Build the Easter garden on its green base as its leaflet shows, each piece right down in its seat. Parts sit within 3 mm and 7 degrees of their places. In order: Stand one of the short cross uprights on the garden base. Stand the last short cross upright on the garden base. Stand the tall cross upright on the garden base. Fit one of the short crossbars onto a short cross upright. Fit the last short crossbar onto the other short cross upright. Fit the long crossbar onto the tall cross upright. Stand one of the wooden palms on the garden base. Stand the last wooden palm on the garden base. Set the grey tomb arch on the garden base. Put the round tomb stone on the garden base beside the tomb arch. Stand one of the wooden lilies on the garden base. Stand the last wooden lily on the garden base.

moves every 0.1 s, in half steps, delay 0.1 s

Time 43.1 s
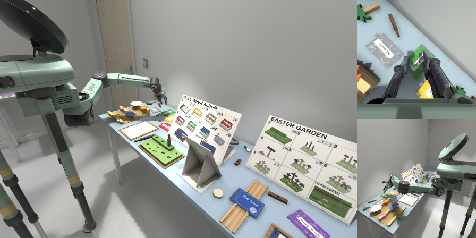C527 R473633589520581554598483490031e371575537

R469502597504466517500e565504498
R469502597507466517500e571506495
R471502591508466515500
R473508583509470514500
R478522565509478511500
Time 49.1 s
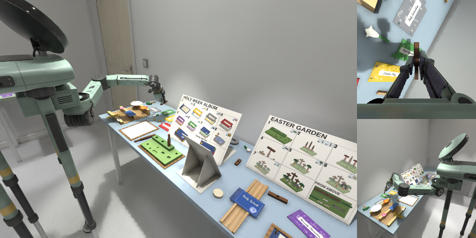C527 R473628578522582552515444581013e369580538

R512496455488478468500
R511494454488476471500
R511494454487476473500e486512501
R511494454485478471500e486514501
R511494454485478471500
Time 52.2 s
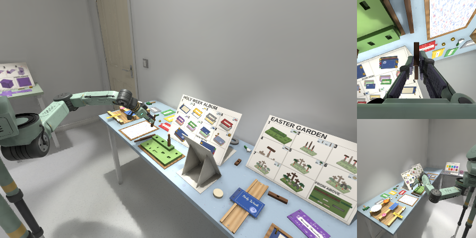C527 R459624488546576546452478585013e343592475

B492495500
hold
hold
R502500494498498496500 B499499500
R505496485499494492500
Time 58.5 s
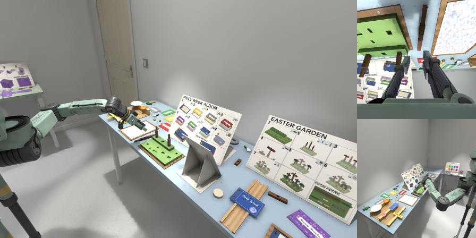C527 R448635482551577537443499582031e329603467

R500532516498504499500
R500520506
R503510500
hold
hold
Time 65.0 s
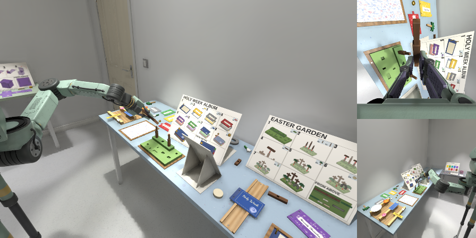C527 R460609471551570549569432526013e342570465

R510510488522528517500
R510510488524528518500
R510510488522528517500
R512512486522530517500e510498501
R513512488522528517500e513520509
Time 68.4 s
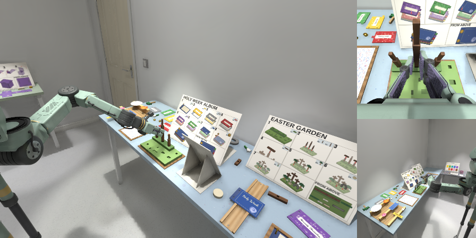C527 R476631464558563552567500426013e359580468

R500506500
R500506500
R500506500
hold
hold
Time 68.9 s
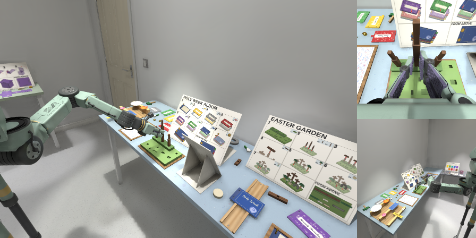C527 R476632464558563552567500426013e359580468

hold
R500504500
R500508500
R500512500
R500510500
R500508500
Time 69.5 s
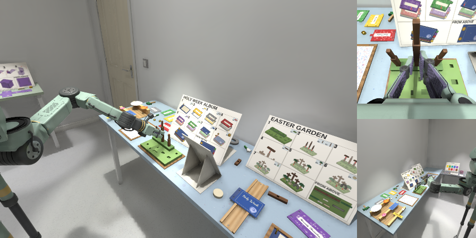C527 R476634464558563552567500426013e359581468

R500506500
hold
hold
hold
R500500500500500500511
hold
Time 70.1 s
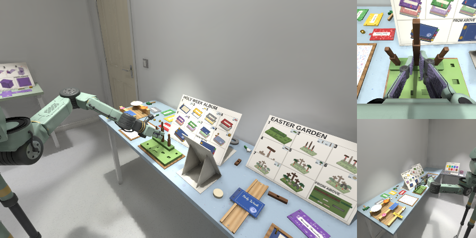C527 R476635464558563552567500426013e359582468

hold
hold
hold
hold
R497500497
R492498493
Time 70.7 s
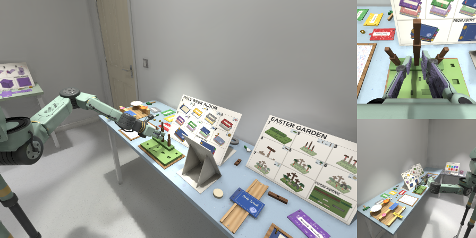C527 R476635464558563552567500426024e359582468

R483490486
R473480476
R465468467500500500503
R462458464
R470458471500498500509
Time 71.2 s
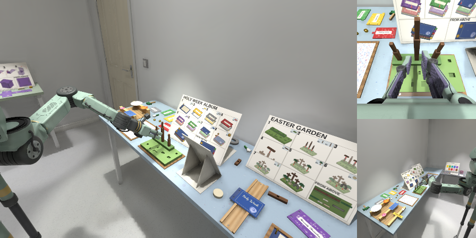C527 R471631459558563552567500426024e356579468

R480466483496496499500
R498466493491492495505
R510460501482488490500
R519452506478482486500e506496500
R522444508472478484500e511498499
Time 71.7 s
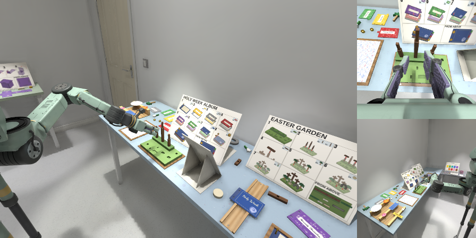C527 R468620455558564551572490431035e353576467

R523440507472476484500e517496499
R523440507472476484500e516498500
R523440507473476482500
R523440507472476484500
R523440507472476484500
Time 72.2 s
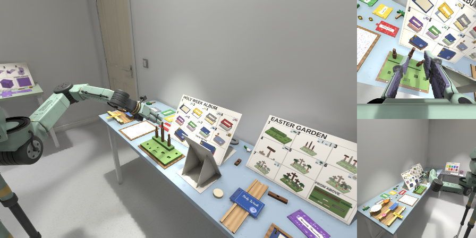C527 R473606457557567547580467450035e357575467

R525440508472476484500
R525440508472474484500
R523442507473474485500e528484492
R523442507473476485500e528480490
R523438507473474485500
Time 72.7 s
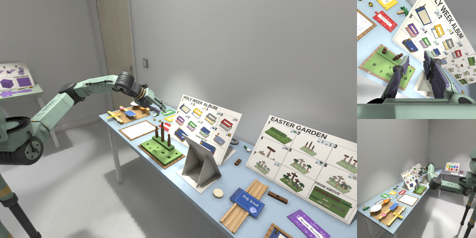C527 R479589459557571542582445483035e365572465

R523440507472474486500
R523440507472474486500
R523442507472474486500
R522442506474474488500
R517452504479480490500e523478486
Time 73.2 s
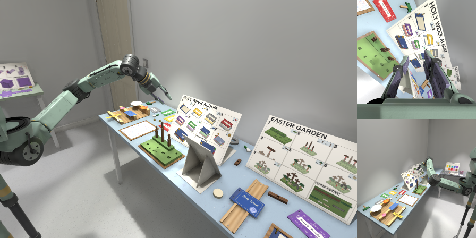C527 R485575460557574537575436513035e372569463

R512466505485486493500
R507482504491492495500
R504494501497496497500
hold
R500500500
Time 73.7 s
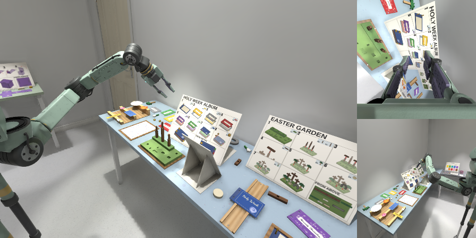C527 R488568461557575534569434530035e376565460

hold
B503501500
B510503500
B520506500
B530509500
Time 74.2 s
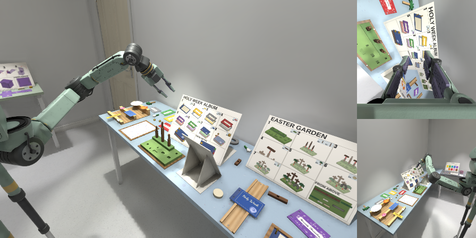C527 R488567462557575535569434530035e377565462

B540511500
B549513500
B556515499
B561517499
B565518500
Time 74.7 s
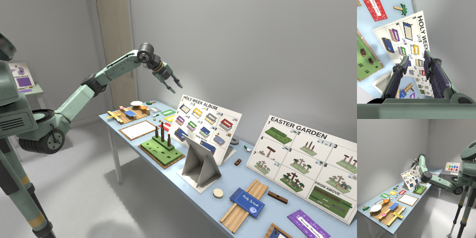C527 R500567481557575534569434530035e389565480

B568519500
B568519500
B568519499
B565518500
B560517500
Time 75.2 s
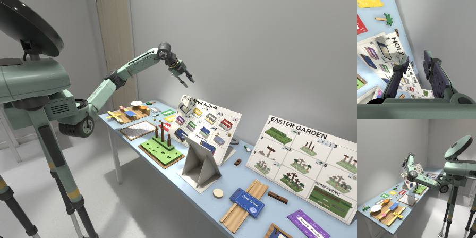C527 R519568511557575534569434530035e408565511

B554515500
B545513499
B536510499
B527508500
B517505500
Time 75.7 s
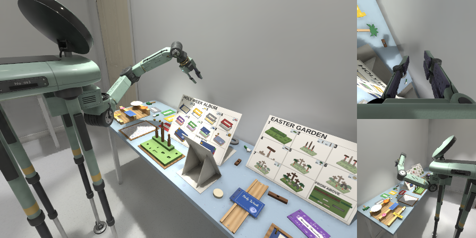C527 R534568534557575534569434530035e423565534

hold
hold
R498500496500500500500 B500500500
R500512500497500503500
R502528504493498505500
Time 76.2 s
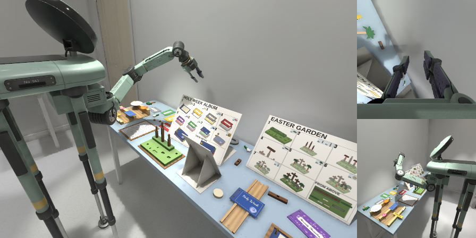C527 R536567538557575534569434529035e425565538

R502548501486496509500
R501566498483496514500
R503582500480496517500e519530506
R504588501479494519500e517532504
R502588501479494519500e520534504
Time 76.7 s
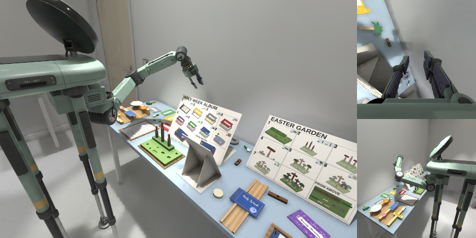C527 R537581538549583526574445538035e428571539

R503590500479494519500e523538504
R502586501479494519500e521538503
R503586500479494519500e524538500
R503588500480494520500e528540498
R503588500480494520500e530538496
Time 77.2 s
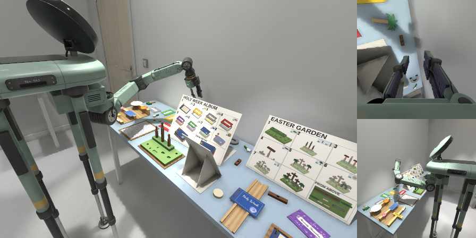C527 R538606538531594510579468552035e436583540

R503586500480494520500e529536494
R502588501480492520500
R502588501480492520500
R502584501484494518500
R501578498488496514500
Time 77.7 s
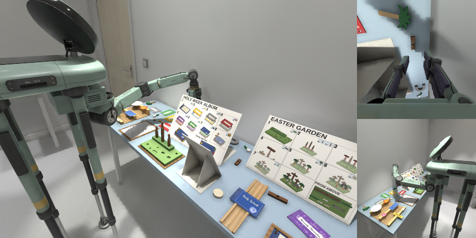C527 R538629539514599494579493561035e444593538

R503566497493498508500e511530496
R500548500e502518501
R500530500
R500512500500500500500
R500504500
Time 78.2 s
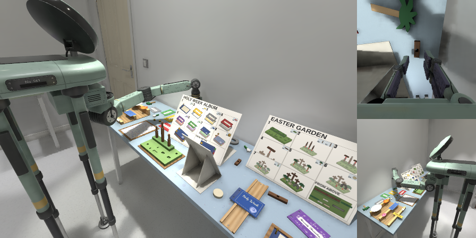C527 R539642538509599490579499562035e445598537

hold
hold
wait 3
R500514500500502500493
R503530500500504500500
R503540500500506500500
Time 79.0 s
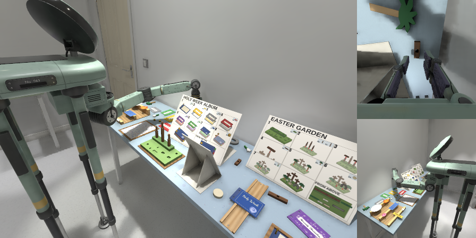C527 R539643538509599489579500561034e445599537

R503536500500506500500
R500532500
R500528500
R500520500
R500512500
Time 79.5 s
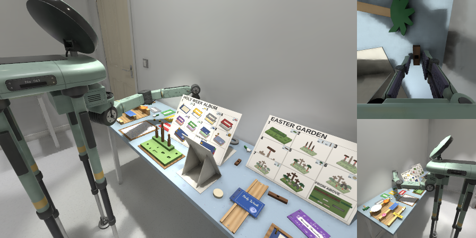C527 R539652538508599489581500559028e445604537

R500506500
hold
hold
R500498500500500500472
hold
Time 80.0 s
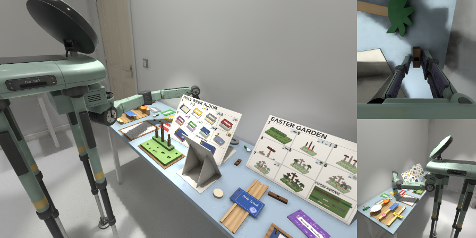C527 R539654538508599489581500559028e445605537

hold
hold
hold
hold
hold
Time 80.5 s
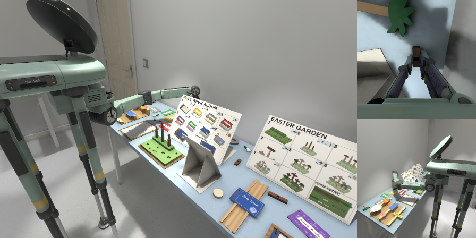C527 R539653538508599489581500559016e445605537

hold
R500490500
R499476502e499480502
R499452502
R497434503
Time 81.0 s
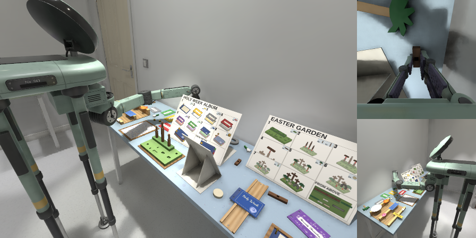C527 R539650538508599489581500559016e445602537

R492426503
R485432505503498500500
R470448511508498497500
R457464513512498495500e446478525
R447476515514498493500e433484529
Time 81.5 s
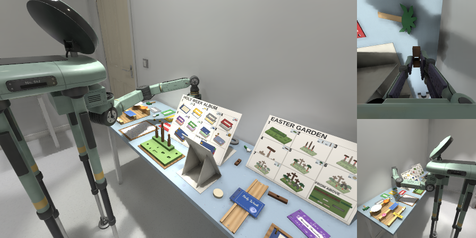C527 R536635540510599492580497559016e442595538

R442480516515496492500e425488528
R439484519517496493500
R439482519517496493500
R440480517517498493500
R439482516518498492500
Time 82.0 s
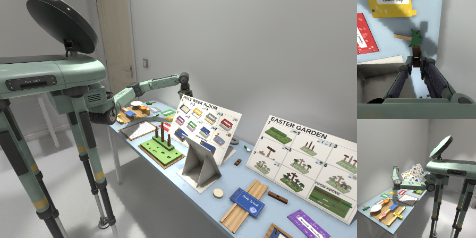C527 R521629544517598507578483560016e424593545

R439482516515496492500
R440482517515496492500e428490507
R439482519517496493500e425488504
R439480519518496492500e425492501
R440480517516496490500e428496498
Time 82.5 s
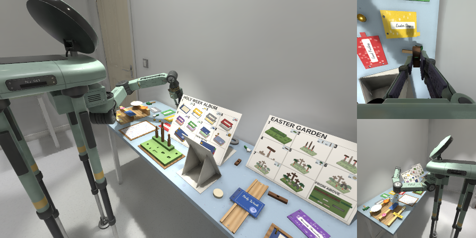C527 R505625548524595522574468559016e404591548

R440482517515498492500
R437482517517498493500
R437482517517496493500
R440482517515496492500
R442482516516496490500
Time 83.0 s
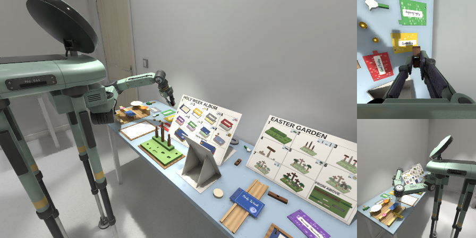C527 R489620552530588537569453555016e385591546

R444482515516498490500e430502479
R447484515515498492500
R460488513510498495500
R473492506505498497500
R489496504504498498500
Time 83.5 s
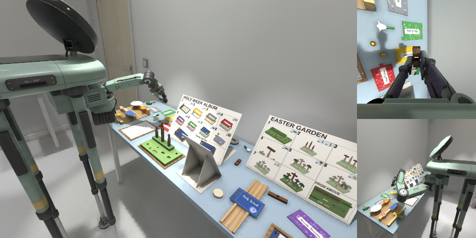C527 R476615556536580548564441549016e368593541

R496500502
hold
R500500500
hold
B498497500
B495492500
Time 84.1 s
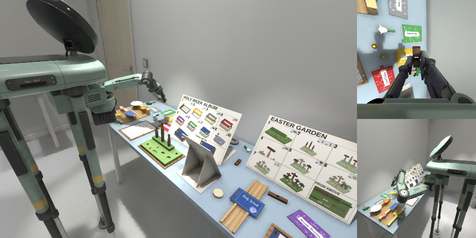C527 R474615557536579550563440549016e367593541

B491485500
B487479500
B484473500
B481469500
B478465500
